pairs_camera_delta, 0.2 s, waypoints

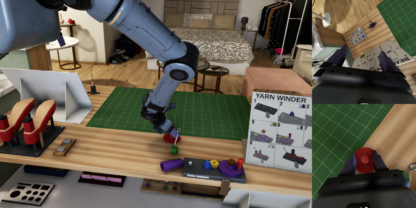R 78 137 1185, 50 54 68, 60 35 -72, 49. L -502 -339 1274, -2 50 86, 61 69 -39, 94. Base. Camera 661, 2 -90 -43

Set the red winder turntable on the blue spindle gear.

R: position x=+0 y=+3 z=+2 rotation rx=-0.3 ry=-0.5 rz=+0.6 grip=-40 | L: position x=+0 y=+0 z=+0 | base forward=+0 left=+0 turn_left=+0.0
